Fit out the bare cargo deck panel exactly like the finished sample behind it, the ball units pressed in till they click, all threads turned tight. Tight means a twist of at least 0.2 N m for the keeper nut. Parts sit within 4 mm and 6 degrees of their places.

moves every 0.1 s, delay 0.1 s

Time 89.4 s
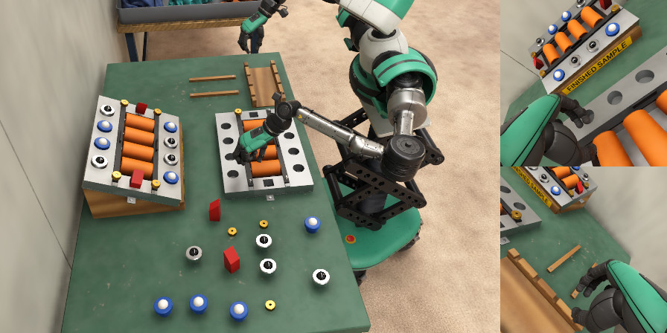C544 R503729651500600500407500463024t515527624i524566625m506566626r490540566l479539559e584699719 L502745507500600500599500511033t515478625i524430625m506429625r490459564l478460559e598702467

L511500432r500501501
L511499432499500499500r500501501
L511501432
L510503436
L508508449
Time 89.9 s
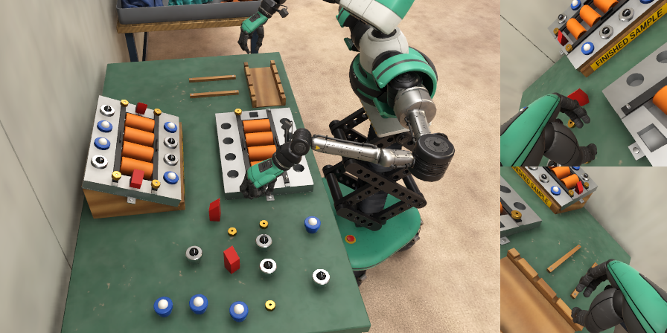C544 R503729651500600500407500463024t515527624i524566625m506566626r490540566l479539559e584699719 L507745473501600500599499511033t515478625i524430625m506429625r490460566l479461560e614699464

L506513465
L503510483
L501504494
hold
hold
L502509504
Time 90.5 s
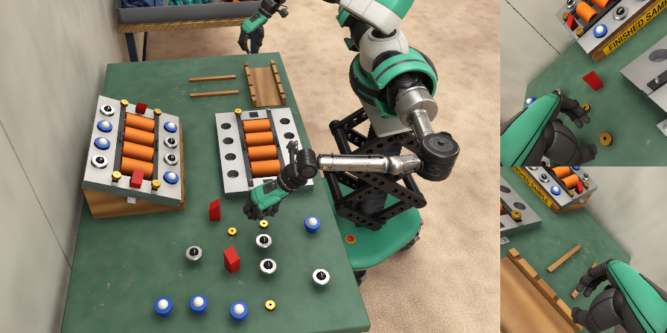C544 R503729651500600500407500463024t515527624i524566625m506566626r490540566l479539559e584699719 L509749460501600500599499511033t515478625i524430625m506429625r490460566l479461560e618699464

L503519506500500501500
L503526506
L502526504
L500523502
L500518501
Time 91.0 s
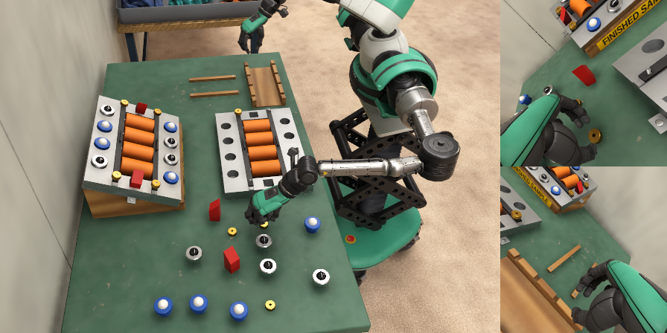C544 R503729651500600500407500463024t515527624i524566625m506566626r490540566l479539559e584699719 L510758462500600500599500511033t515477625i524430625m506429625r490460566l479461560e618699464

L500510500
hold
hold
hold
Lt500497500i500502500m500503500
Lt500491500i500508500m500508500
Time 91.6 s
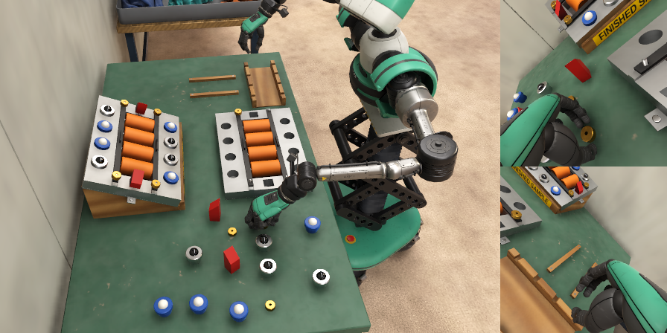C544 R503729651500600500407500463024t515527624i524566625m506566626r490540566l479539559e584699719 L510762462500600500599500511033t515477624i524430625m506429625r490460566l479461560e618700464

Lt500497500i500501500m500501500
Lt501491498i500503499m500502499r500500499l500500499
Lt501486496i499505498m500505498r500500497l500500497
Lt501484496i499508499m500508498l501500497
Li499507499r500500497
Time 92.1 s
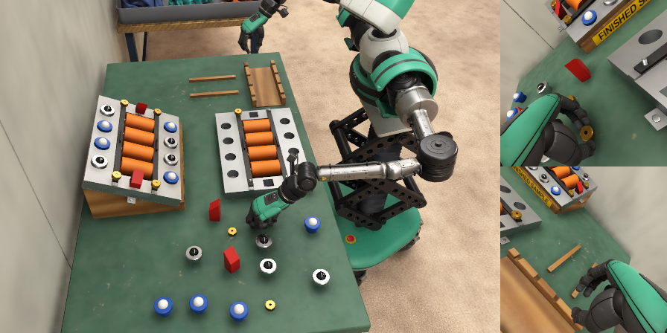C544 R503729651500600500407500463024t515527624i524566625m506566626r490540566l479539559e584699719 L510762462500600500599500511021t515470624i524434625m506434624r490460565l479461558e618700464

Lt501488497r500500497l501499497
L500498500
L500486502r500500497l500500498
L500472506r500500497l500500498
L500460521
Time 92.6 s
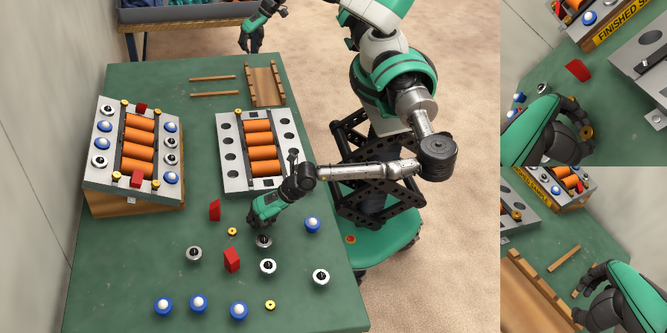C544 R503729651500600500407500463024t515527624i524566625m506566626r490540566l479539559e584699719 L510761463500600500599500511019t515469624i523435625m506436625r491460560l479460554e618700464

L499459538500501500500
L498467552500503500500r499499498l500499498
L498478560500504500500
L499489564500505500500
L499494566501505500500r500498499l500499499
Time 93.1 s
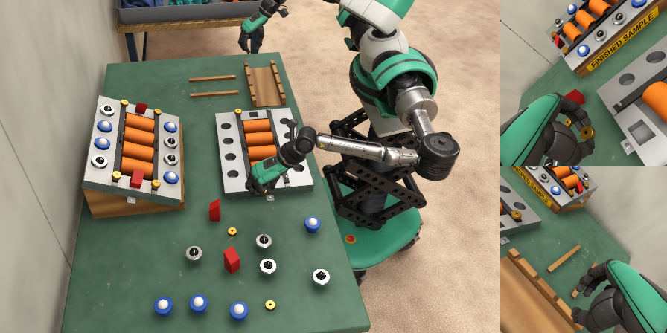C544 R503729651500600500407500463024t515527624i524566625m506566626r490540566l479539559e584699719 L509744482500600500600500508019t515469624i523435625m506436625r490459557l479459552e617699464

L500498566501505499500e475504500
L501499566501504500500e470502503
L502499566500504500500
L503500566500504500500
L504500566501504500500
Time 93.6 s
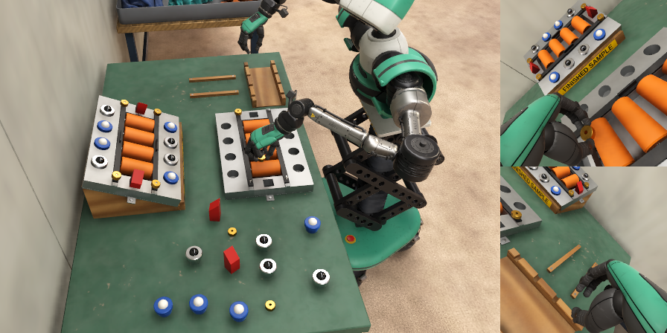C544 R503729651500600500407500463024t515527624i524566625m506566626r490540566l479539559e584699719 L510742516500600500600500500019t515469624i523435625m506436625r490458556l478458551e604701465

L505500566501504500500
L507500566501504500500e453503519
L508500566500504500500e451501523
L509499565500505500500
L509500565500505500500
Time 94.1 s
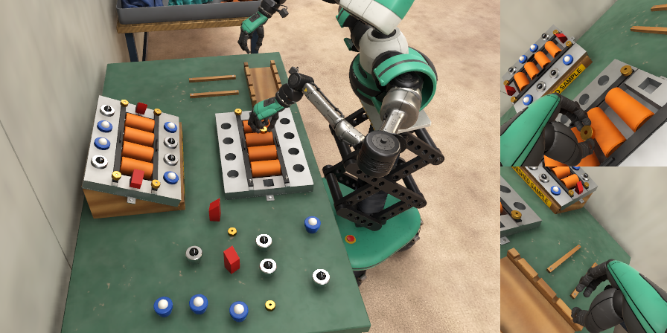C544 R503729651500600500407500463024t515527624i524566625m506566626r490540566l479539559e584699719 L512743549500600500600500493019t515469624i523435625m506436625r490458556l478458551e581703473

L510501564501505500500
L510503561501505500500e459501540
L509505550
L507506536
L504505519
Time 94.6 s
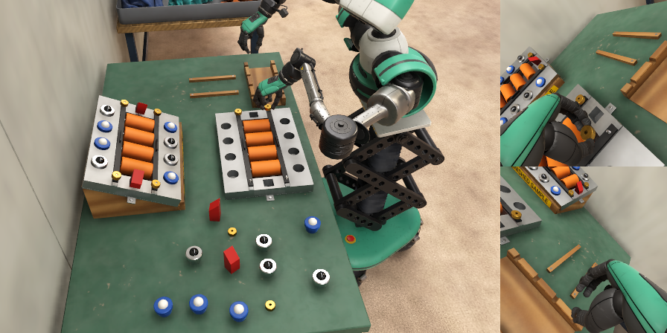C544 R502729651500600500407500463024t515527624i524566625m506566626r490540566l479539559e584699719 L517744580500600500599500485019t515469624i523435625m506436625r490458556l478458551e558704492

hold
hold
hold
L501503498
L502506497
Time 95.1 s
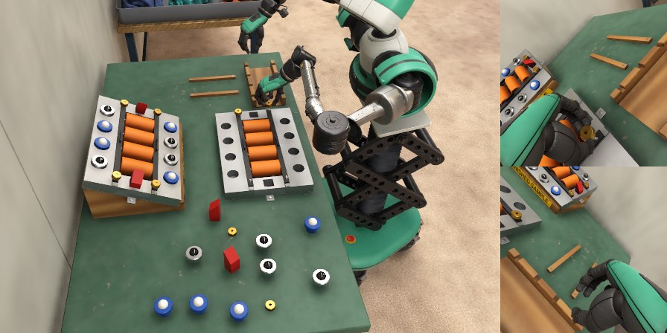C544 R503729651500600500407500463024t515527624i524566625m506566626r490540566l479539559e584699719 L518745585500600501599500485019t515469624i523435625m506436625r490458556l478458551e556705496

L502508498
L501507499
L500507500
L500507500
L500506500
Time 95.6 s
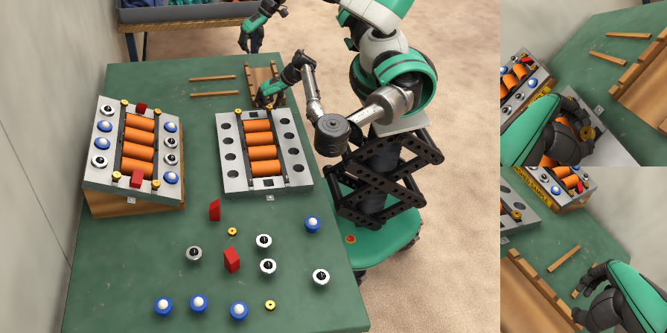C544 R503729651500600500407500463024t515527624i524566625m506566626r490540566l479539559e584699719 L519748584500600501599500485019t515469624i523435625m506436625r490458556l478458551e556707495

L500505500
L500503500
L500501500499500500500
hold
hold
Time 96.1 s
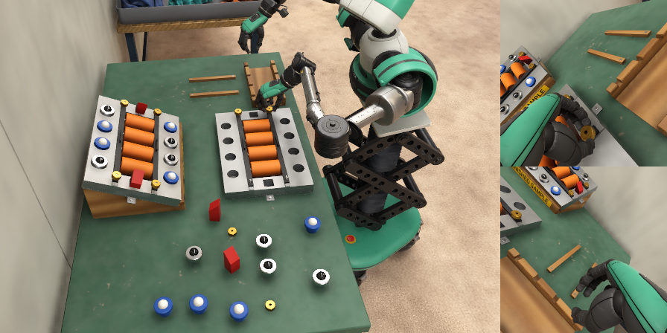C544 R503729651500600500407500463024t515527624i524566625m506566626r490540566l479539559e584699719 L519751584500600500599500485019t515469624i523435625m506436625r490458556l478458551e556708495

L500501499t502491498i500505499m499504499
Lt501497499i500502499m500501499
Lt500501500i500499500m500499500
L500498499t499501500i499498500m500498500
L499487495t499502500i499498500m500498500
L497476486t499500500i499500500m500499500
L492475467t500503500i500497500m500497500e520487473
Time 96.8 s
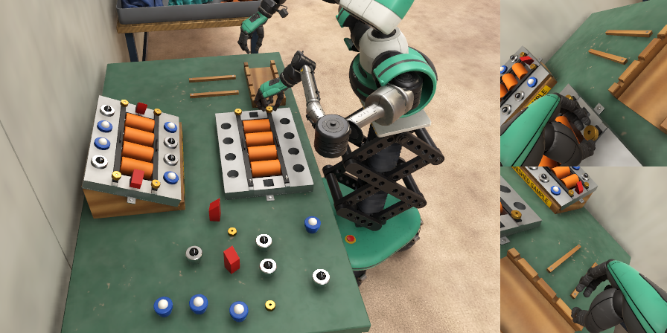C544 R502729651500600500407500463024t515527624i524566625m506566626r490540566l479539559e584699719 L518748583500600500599500485024t515472624i523433625m506434625r490458556l478458551e557707495

L488484447t500505500m500496500r500502503l500501501e535490460
L485492435r500502506l500502505e546494456
L484497432l500501504e549498461
L484499433l501501506e549498467
L484500433r500500502e547498474
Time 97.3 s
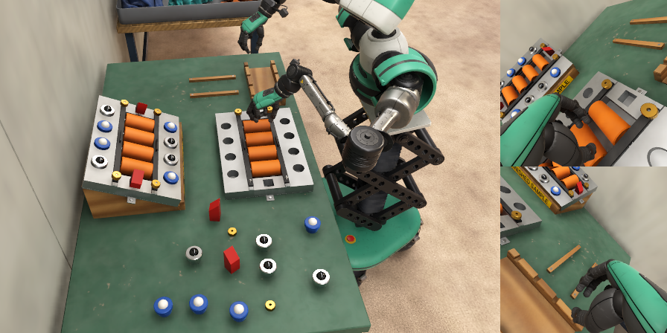C544 R503729651500600500407500463024t515527624i524566625m506566626r490540566l479539559e584699719 L511742554500600500599500485032t515476624i523430625m506430625r490460561l478460555e574703477

L483499433r500500502l501501504e543497480
L484499433499500500500r500500502l500500502e537496485
L484501433r500500502
L484500433r500500502
L484499433i500499500
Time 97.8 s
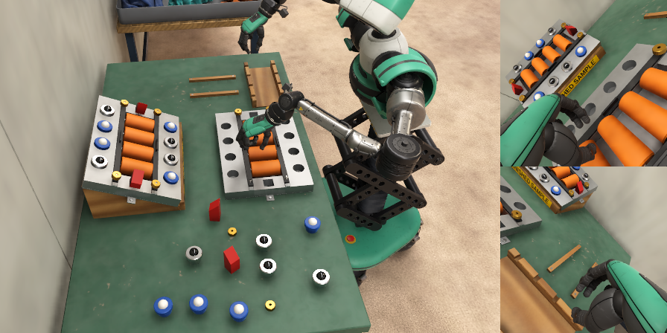C544 R503729651500600500407500463024t515527624i524566625m506566626r490540566l479539559e584699719 L503742521500600500599500485032t515477624i523430625m506430625r490460565l478461559e595702467

L484499433r500500501
L484499433
L484500433
L484500433
L484501434
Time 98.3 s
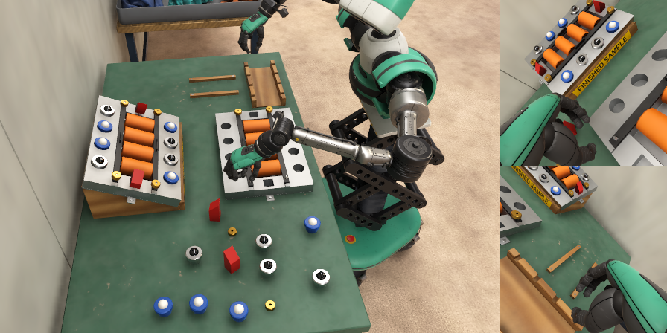C544 R503729651500600500407500463024t515527624i524566625m506566626r490540566l479539559e584699719 L495742486500600500599500485033t515477624i523429625m506430625r490460566l478461559e601702466

L484503435e485500504
L486508439e482501505
L489514454499500500500e482502505
L493521471e488506504
L496514487e494504502
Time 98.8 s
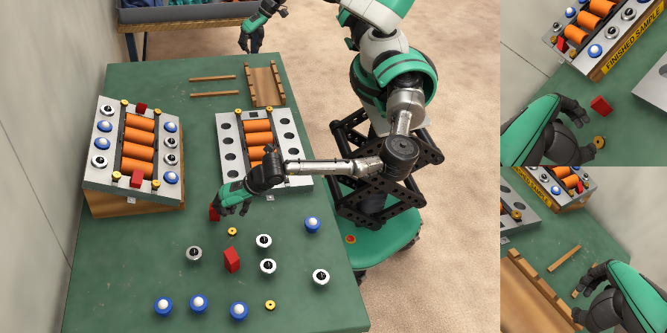C544 R503729651500600500407500463024t515527624i524566625m506566626r490540566l479539559e584699719 L488746457500600500599500485033t515477624i523429625m506429625r490460566l478461559e594703468

L499506495e497500500
Le500500500
L501499500500500500500
hold
hold
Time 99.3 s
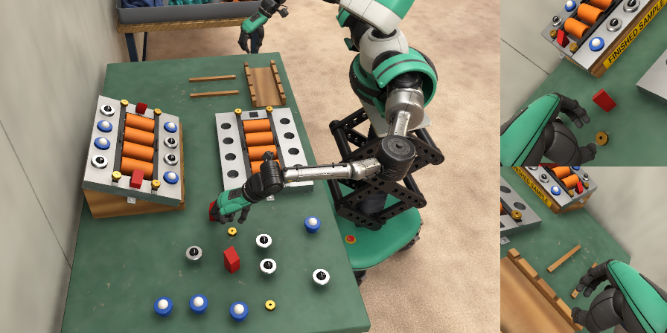C544 R503729651500600500407500463024t515527624i524566625m506566626r490540566l479539559e584699719 L487749455500600500599500485033t515477624i523429625m506429625r490460566l478461559e592704468

L500510501
L500519502
L500526502
L500526501
L500522500
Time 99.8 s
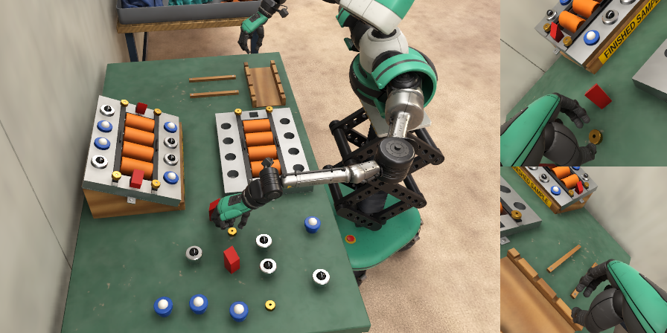C544 R503729651500600500407500463024t515527624i524566625m506566626r490540566l479539559e584699719 L487756456500600500599500485033t515477624i523429625m506429625r490460566l478461559e592705468

L500516500
L500509500
hold
hold
Lt500498500i500502500m500502500
Lt500493500i500508500m500507500
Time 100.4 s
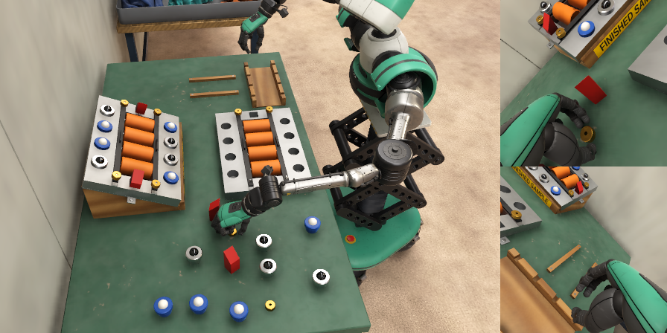C544 R503729651500600500407500463024t515527624i524566625m506566626r490540566l479539559e584699719 L487762456500600500599500485033t515477624i523429625m506430625r490460566l479461559e592707469

Lt500499500i500501500m500500501
Lt501493499i500503499m500502499r500500499l500500499
Lt501488497i500505498m500505498r500500497l501500497
Lt501486497i499507499m500507498
Li499506499r500500497
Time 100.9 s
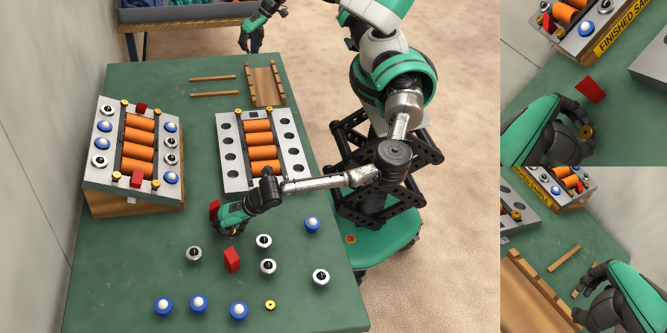C544 R503729651500600500407500463024t515527624i524566625m506566626r490540566l479539559e584699719 L487762456500600500599500485020t515469623i524434625m506434624r490460564l479461558e592707469

Li499506499m500505499r500500497l501500498
L500498500t501489497i499507498m500506498l500500498
L501485501r500500497l500500498
L502470505r500500497l500500498
L506459519
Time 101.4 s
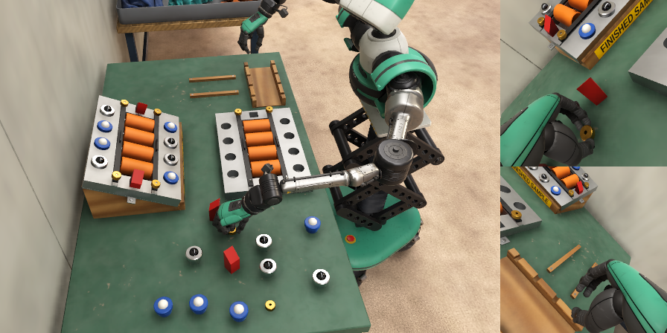C544 R502729651500600500407500463024t515527624i524566625m506566626r490540566l479539559e584699719 L488759456500600500599500485019t515469624i523435625m507435625r490460560l479461554e592707469

L511459536r500499498l500499498
L516472550
L519486558
L520496562r499499499l500499499
L519499560e513494497
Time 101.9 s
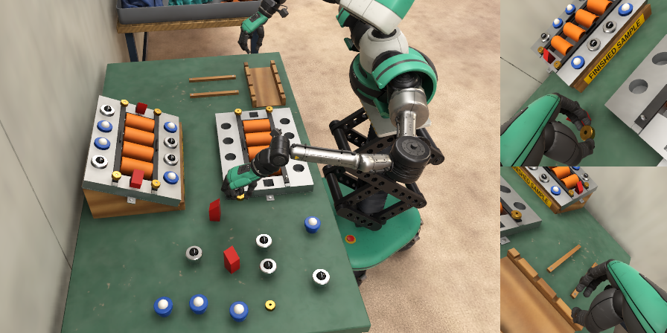C544 R503729651500600500407500463024t515527624i524566625m506566626r490540566l479539559e584699719 L494745478500600499599500485019t515469624i523435625m507435625r490459557l479460552e601703466

L516500550
L511499536r500499499l500499499
L506500519
L502501507
L501500501
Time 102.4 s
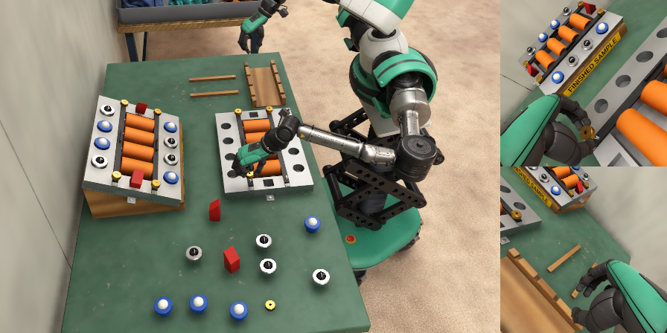C544 R503729651500600500407500463024t515527624i524566625m506566626r490540566l479539559e584699719 L500745497500600500599500485019t515469624i523435625m507435625r490458556l478458551e604701465

hold
hold
L501503500
L502506500
L502508499
L501507499
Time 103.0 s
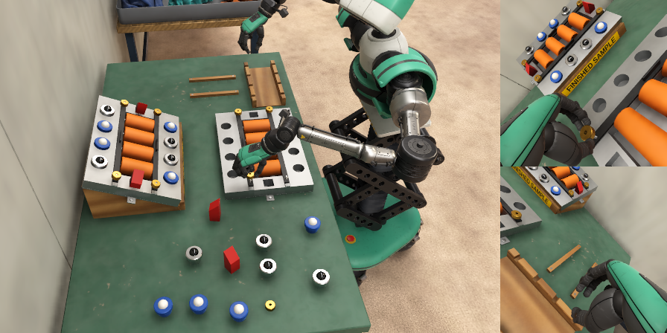C544 R503729651500600500407500463024t515527624i524566625m506566626r490540566l479539559e584699719 L501746497501600500599499485019t515469624i523435625m507435625r490458556l478458551e605701465

L501507500
L500507501
L500506500
L500505500
L500503500
